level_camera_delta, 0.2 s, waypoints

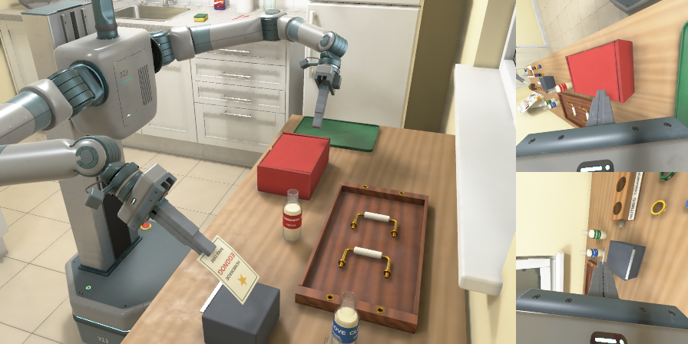R -100 528 633, 75 58 -32, -53 82 22, 0. L 173 576 1275, -22 77 -60, 27 64 72, 0. Base. Camera 714, -1 50 86, 100 1 0

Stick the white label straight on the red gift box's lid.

R500500500500500500499 L500500500 B500500500
